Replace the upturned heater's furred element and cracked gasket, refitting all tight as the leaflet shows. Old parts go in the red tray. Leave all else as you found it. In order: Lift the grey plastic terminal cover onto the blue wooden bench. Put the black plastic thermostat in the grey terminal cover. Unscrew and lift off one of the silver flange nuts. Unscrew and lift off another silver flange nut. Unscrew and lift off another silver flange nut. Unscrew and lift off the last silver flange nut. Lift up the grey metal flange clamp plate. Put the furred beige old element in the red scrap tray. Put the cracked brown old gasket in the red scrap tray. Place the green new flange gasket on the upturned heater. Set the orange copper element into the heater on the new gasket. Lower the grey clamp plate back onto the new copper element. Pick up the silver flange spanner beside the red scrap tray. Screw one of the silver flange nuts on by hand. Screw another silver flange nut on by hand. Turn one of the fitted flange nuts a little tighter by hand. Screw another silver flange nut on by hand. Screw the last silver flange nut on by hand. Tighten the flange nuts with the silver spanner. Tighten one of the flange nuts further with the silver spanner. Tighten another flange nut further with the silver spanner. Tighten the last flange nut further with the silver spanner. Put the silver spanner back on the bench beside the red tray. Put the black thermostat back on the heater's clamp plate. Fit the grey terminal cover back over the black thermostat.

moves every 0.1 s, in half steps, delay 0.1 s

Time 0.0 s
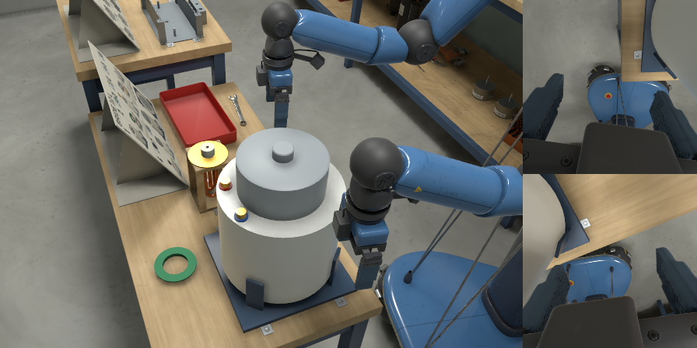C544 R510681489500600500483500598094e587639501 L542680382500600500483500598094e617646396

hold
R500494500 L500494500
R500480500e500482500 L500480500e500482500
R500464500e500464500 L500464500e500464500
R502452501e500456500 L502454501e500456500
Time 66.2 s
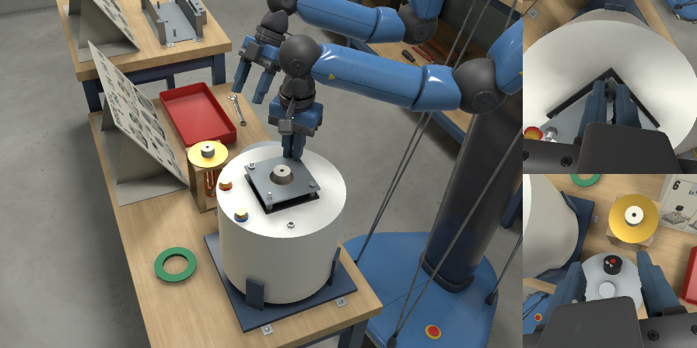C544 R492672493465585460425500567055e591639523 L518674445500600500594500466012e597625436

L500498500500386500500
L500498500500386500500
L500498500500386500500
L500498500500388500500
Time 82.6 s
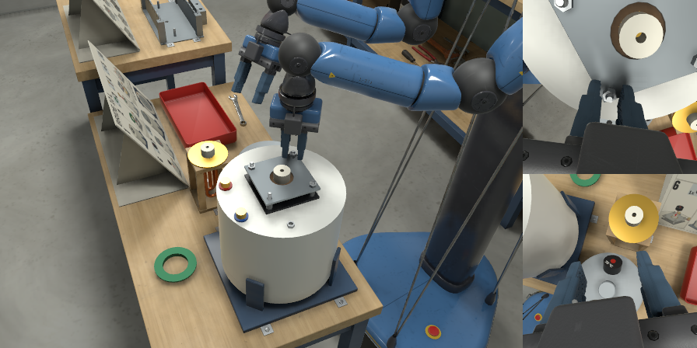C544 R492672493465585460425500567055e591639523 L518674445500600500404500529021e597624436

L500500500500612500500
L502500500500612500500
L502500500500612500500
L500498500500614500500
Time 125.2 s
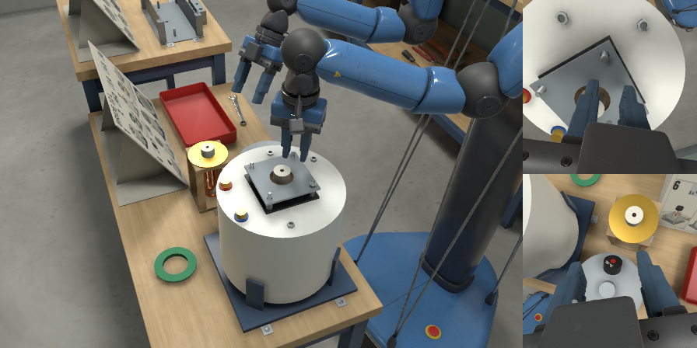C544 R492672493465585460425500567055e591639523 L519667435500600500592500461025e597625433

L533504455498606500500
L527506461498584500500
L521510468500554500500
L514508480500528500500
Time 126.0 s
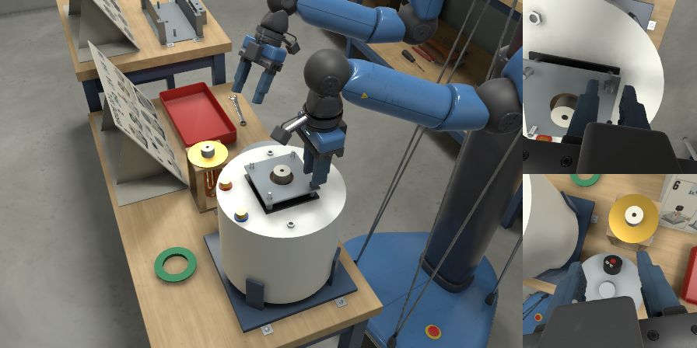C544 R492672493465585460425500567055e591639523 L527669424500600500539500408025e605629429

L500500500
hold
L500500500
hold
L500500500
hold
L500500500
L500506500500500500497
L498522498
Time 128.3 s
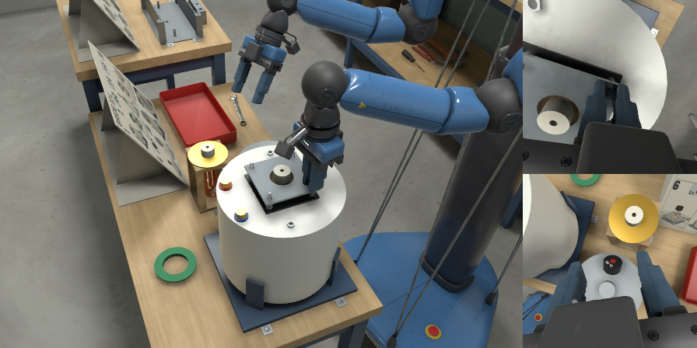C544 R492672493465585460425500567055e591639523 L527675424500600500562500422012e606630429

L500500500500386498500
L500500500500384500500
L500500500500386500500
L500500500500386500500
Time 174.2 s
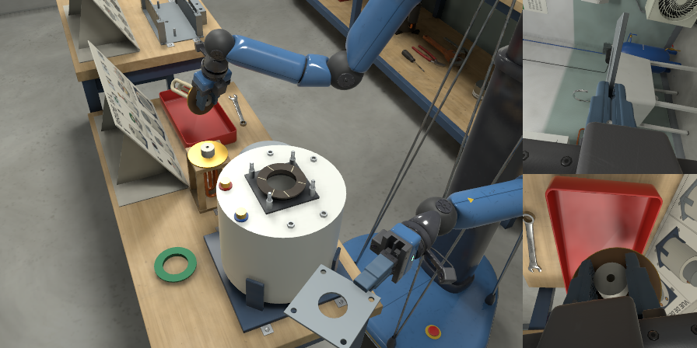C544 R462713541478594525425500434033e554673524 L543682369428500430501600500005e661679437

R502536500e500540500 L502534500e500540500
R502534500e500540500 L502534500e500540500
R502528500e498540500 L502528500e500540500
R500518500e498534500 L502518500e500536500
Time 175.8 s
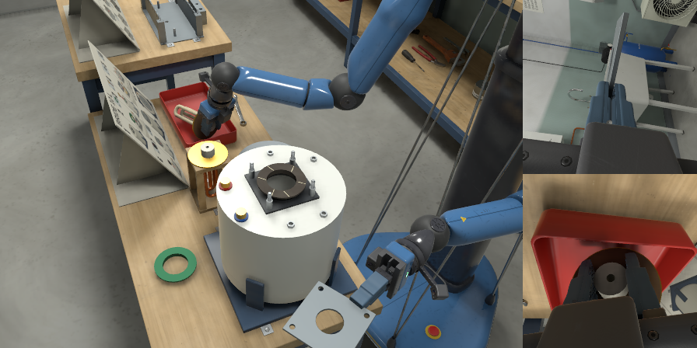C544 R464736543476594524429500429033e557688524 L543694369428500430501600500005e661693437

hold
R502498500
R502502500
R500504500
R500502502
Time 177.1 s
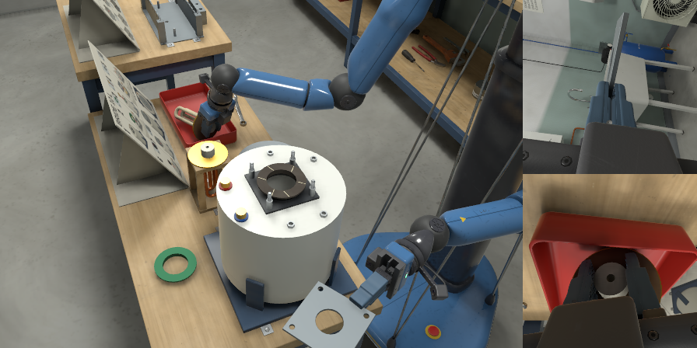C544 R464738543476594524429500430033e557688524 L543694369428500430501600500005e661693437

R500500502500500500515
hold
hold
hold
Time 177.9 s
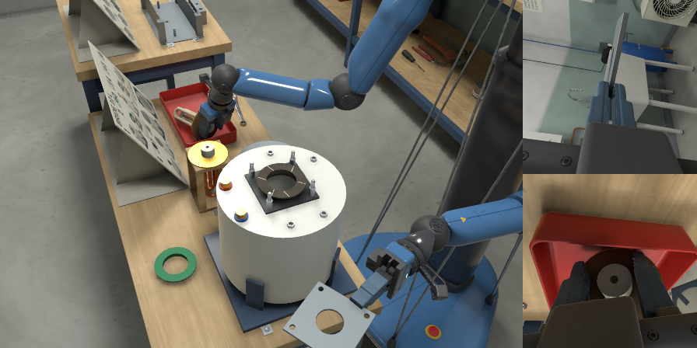C544 R464737543476594524429500430048e557688524 L543694369428500430501600500005e661692437

R514450486
R516448480
R519448470496508504488
R523444451486524512500
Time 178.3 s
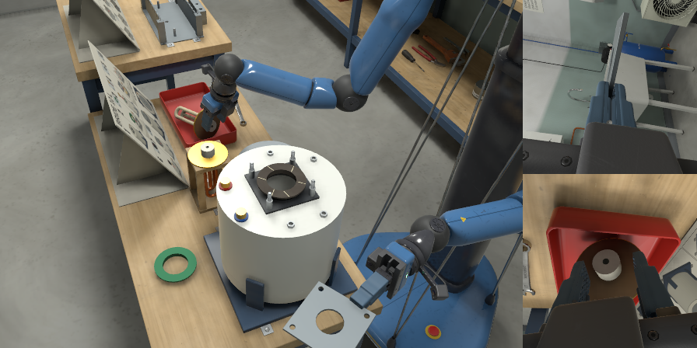C544 R467727539476594524428499430048e559689523 L543694369428500430501600500005e661693437

R529438433478538518500
R532430421476542519500
R534426415474542519500
R536424413472544519500
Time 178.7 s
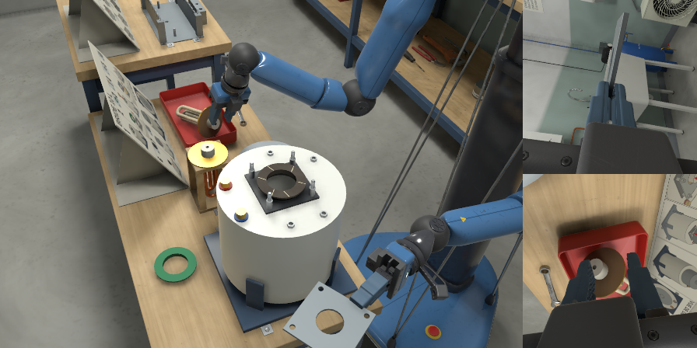C544 R473712523468593517414479454036e564690521 L543694369428500430501600500005e661693437

R536424413470542519500
R536426411470542521500
R536430409468540521500
R538434405466538521500
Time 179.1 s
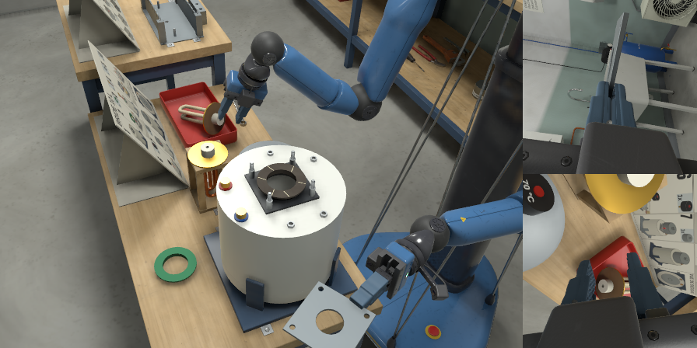C544 R481695503458590509410458490036e567691517 L543694369428500430501600500005e661693437

R538440401464536521500
R540444399462534519500
R542448397460536515500
R542454395458536513500
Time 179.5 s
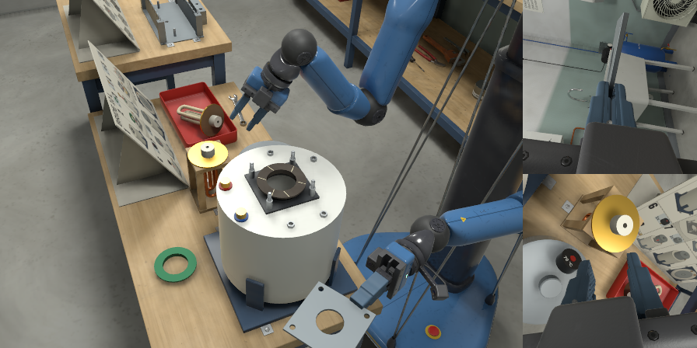C544 R490682482445584499419448528036e569691512 L543694369428500430501600500005e661693437

R544460393456538511500
R546462391454540507500
R548466391454540503500
R548472393454538499500
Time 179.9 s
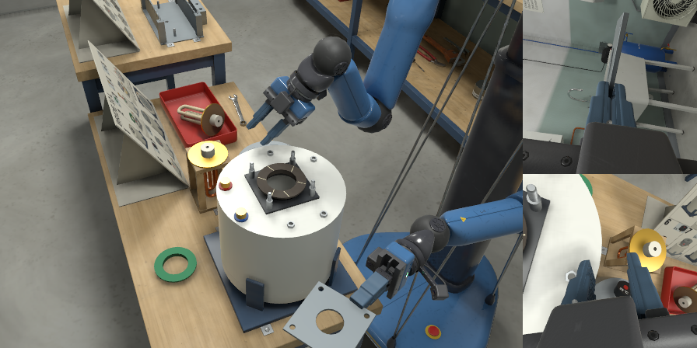C544 R500673458437577490438458566036e570690503 L543694369428500430501600500005e661693437

R548474391456536499500
R548478391458536497500
R546480395460534497500
R544484403464532497500
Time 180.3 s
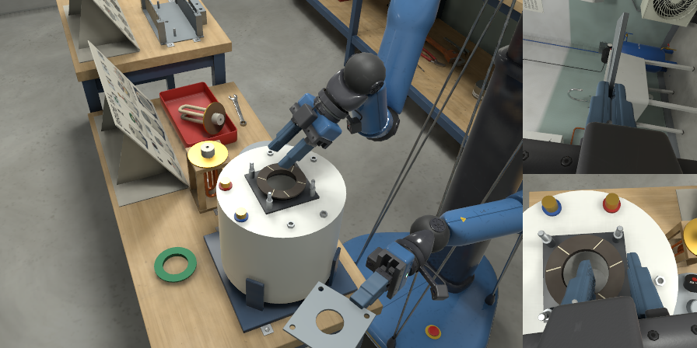C544 R511668434435574483460485591036e572687491 L543694369428500430501600500005e661693437

R534488427474524497500
R517494466488510498500
R504498494496502500500
hold
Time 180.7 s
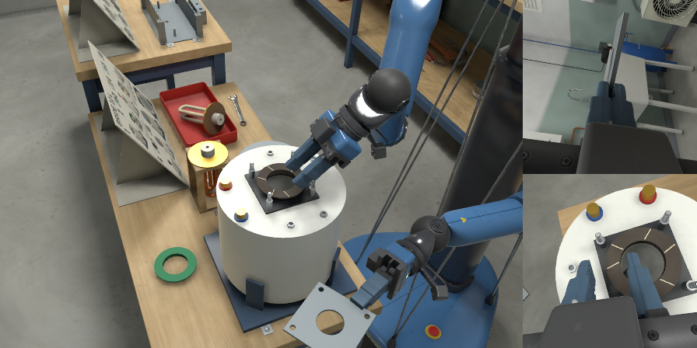C544 R517666421433572482474500597036e574683482 L543694368428500430501600500005e661692437

hold
hold
R484520494
R472540491
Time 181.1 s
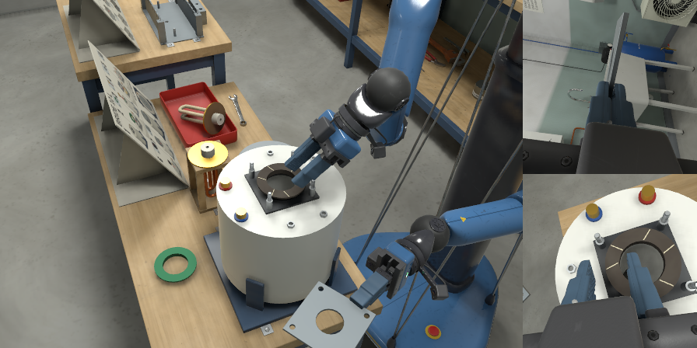C544 R516666421433572482474500596036e574683482 L543694369428500430501600500005e661692437

R478546494
R492542500
R500524502
R502508500 L502494500
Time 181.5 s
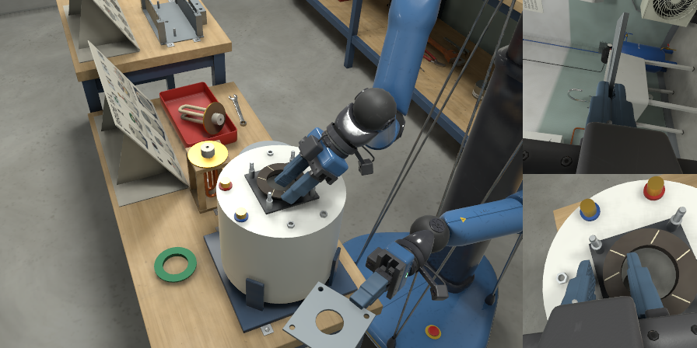C544 R512676420433572482474500597036e574685487 L543694369428500430501600500005e661693437

R502502500
hold
hold
R500498500500500500494
hold
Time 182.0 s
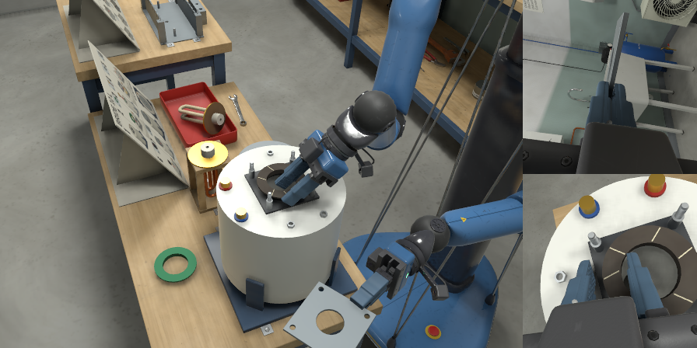C544 R512677420433572482474500596036e575686488 L543694369428500430501600500005e661692437

hold
R502498502500500500494
hold
R500500500500500500494
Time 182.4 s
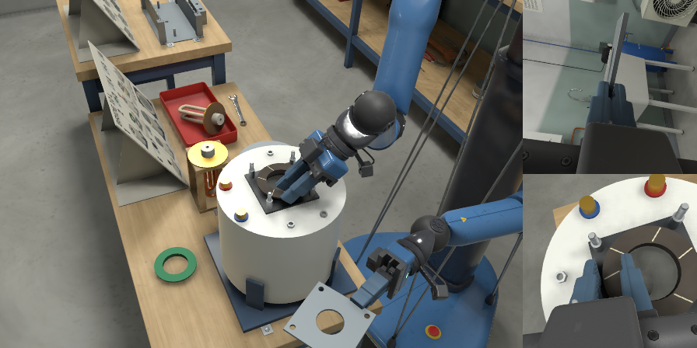C544 R512677420433572482474500597024e574686487 L543694369428500430501600500005e661692437

R500500500
R500500500500500500494
hold
R500500502500500500494
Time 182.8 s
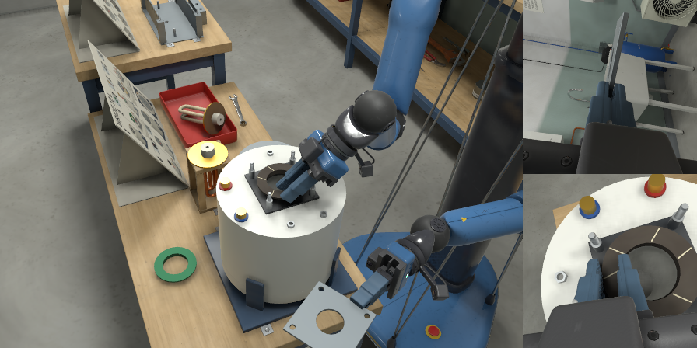C544 R512677420433572482474500597019e574686487 L543694369428500430501600500005e661692437

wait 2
R502474500
R500452504
R494456516
R485470534
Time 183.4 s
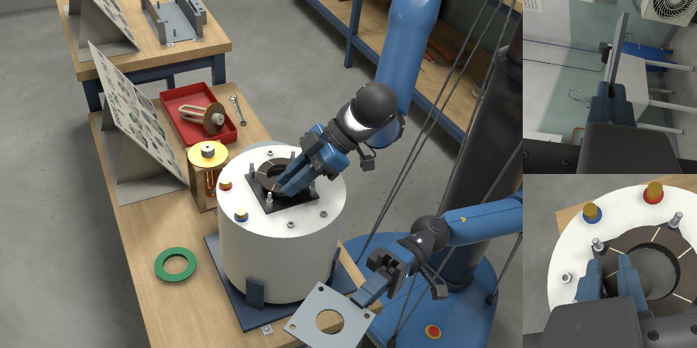C544 R512671420433572482474500596019e573684484 L543694369428500430501600500005e661692437

R471478567500498500500
R460480595
R454486607500498500500
R454494611
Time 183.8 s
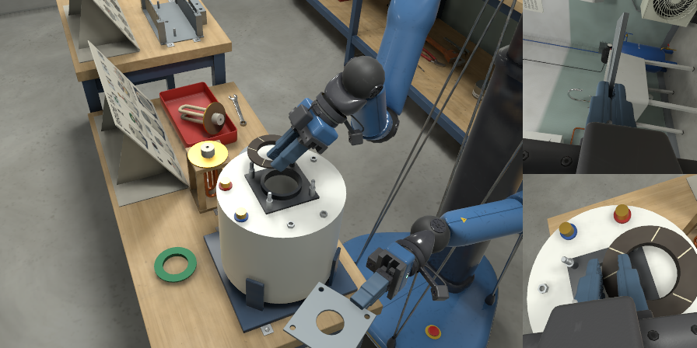C544 R506666433433572481472500596019e570685489 L543694368428500430501600500005e661693437

R454508611
R454520609502498500500
R454530607
R456538607
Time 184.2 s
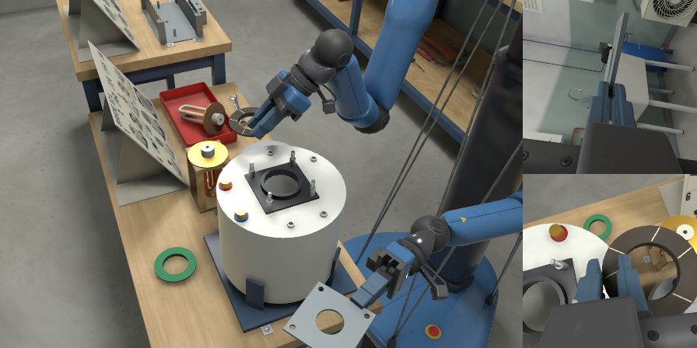C544 R496668458434572480471500596019e568689503 L543694369428500430501600500005e661693437

R456542607500498502500
R458544605
R458548601500498500500
R456550601500498500500
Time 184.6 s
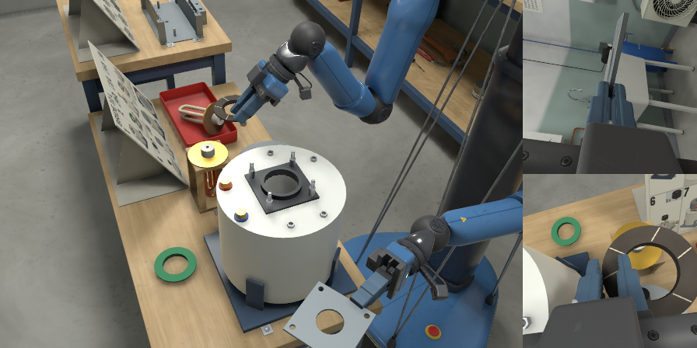C544 R486677482434572478469500595019e575693516 L543694369428500430501600500005e661692437

R456552601500498500500
R458554601502498500500
R458556601502498502500
R458556599500498502500
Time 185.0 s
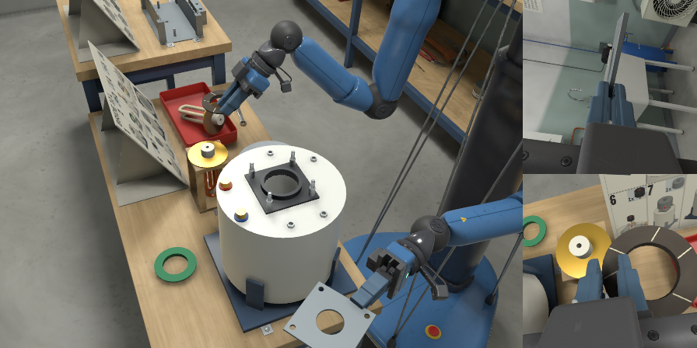C544 R476689504435572477467501594019e578693522 L543694369428500430501600500005e661692437

R458556599500498500500
R458558599502498500500
R458558597502498500500
R458558597
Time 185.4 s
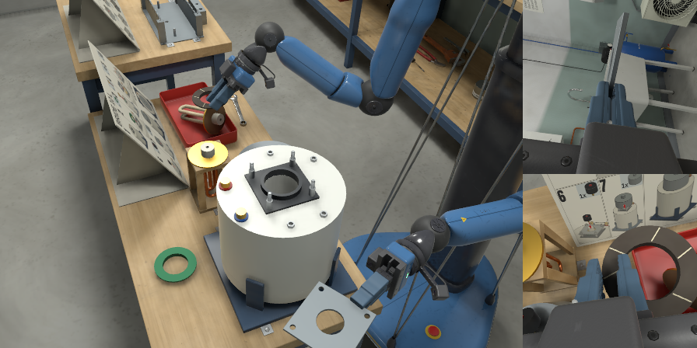C544 R467702526435572475464501593019e576693526 L543694369428500430501600500005e661692437

R458558599502498500500
R458558599
R456556599500498500500
R456556597
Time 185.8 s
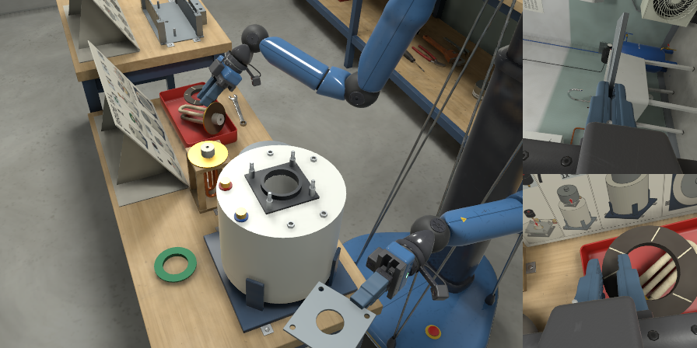C544 R457715548436572474463500593019e567691532 L543694369428500430501600500005e661692437

R458556595502498500500
R462554591502498500500
R470546573
R477538549
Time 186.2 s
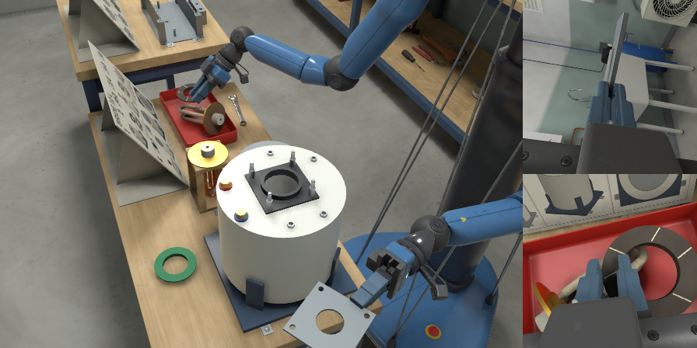C544 R448728570436571472461501592019e554684544 L543694369428500430501600500005e661692437

R488538522
R496540506502498500500
R500544500
R500544500500500498500
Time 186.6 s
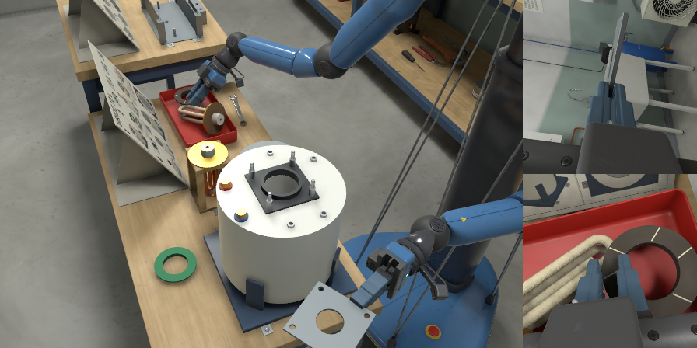C544 R445737577436571473461500592019e549680549 L543694369428500430501600500005e661692437

R500532498
hold
hold
hold
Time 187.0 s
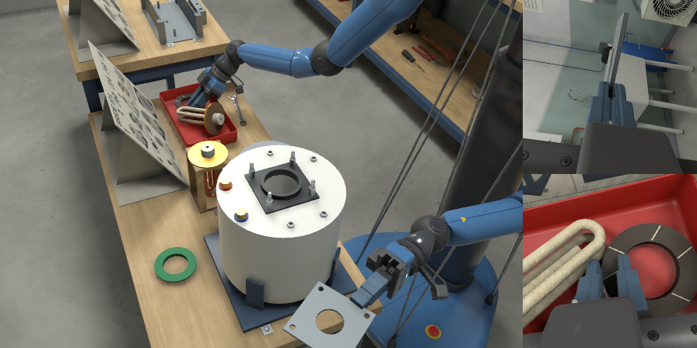C544 R445743577436572473461500592019e547679550 L543694369428500430501600500005e661692437

R502502498
R502506498
R502510498
R500500500 L500498500
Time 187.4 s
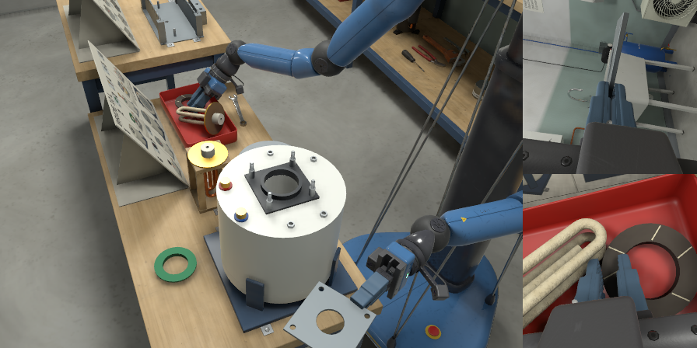C544 R445743576436572473461499592019e547679550 L543694369428500430501600500005e661692437

hold
L500496502
hold
hold
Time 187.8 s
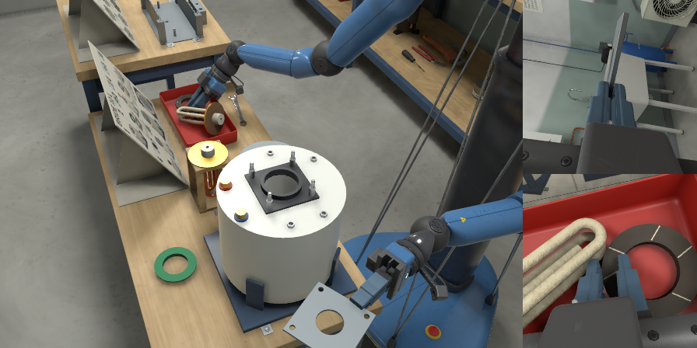C544 R445743576436572473461500592019e547679550 L543694369428500430501600500005e661693437

hold
R500498500500500500511
hold
hold
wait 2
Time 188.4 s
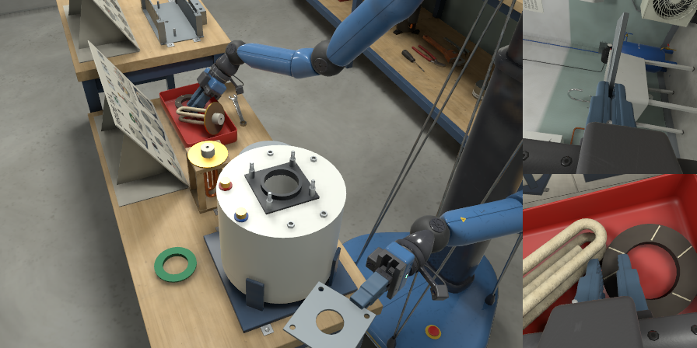C544 R445743576436572473461500592023e547679550 L543694369428500430501600500005e661692437

hold
R502496502
R510476504
R518454508
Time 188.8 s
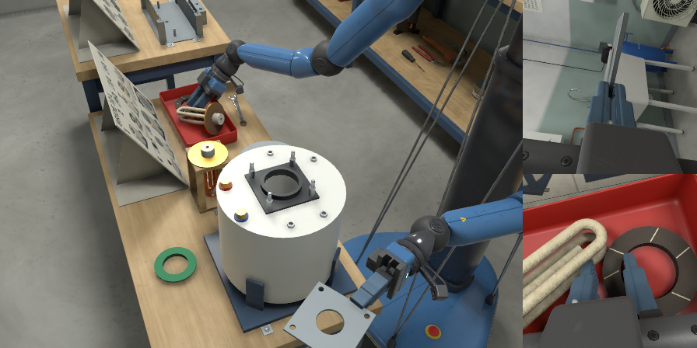C544 R445742576436572473461500592030e547679550 L543694369428500430501600500005e661692437

R520448506
R516450498500500500508
R507448474500496500500
R501444448502494500500
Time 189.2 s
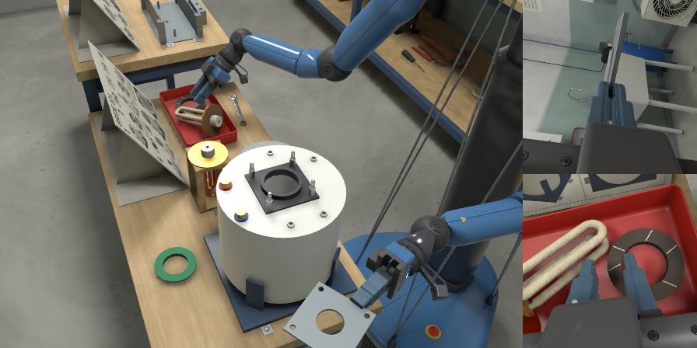C544 R449732577436572473461500592030e552682548 L543694369428500430501600500005e661692437

R498434426502492498500
R498426410502492498500
R498424404502492498500
R498428402500490498500
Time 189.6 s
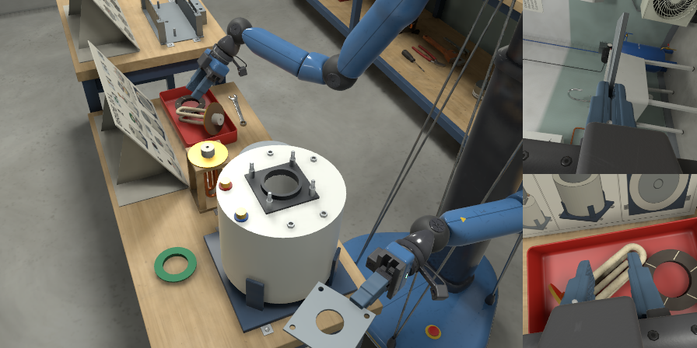C544 R449717562439573471456499590038e555685541 L543694369428500430501600500005e661692437

R496436398500490498500
R496446390500490498500
R496456386500490498500
R495466384500492498500
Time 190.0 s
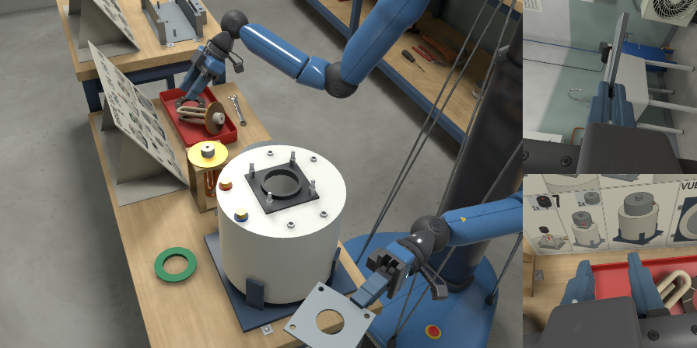C544 R448703539442575468450499587038e554686534 L543694369428500430501600500005e661692437

R495474380500490498500
R497478378502488498500
R497484380502490498500
R497490380500490498500
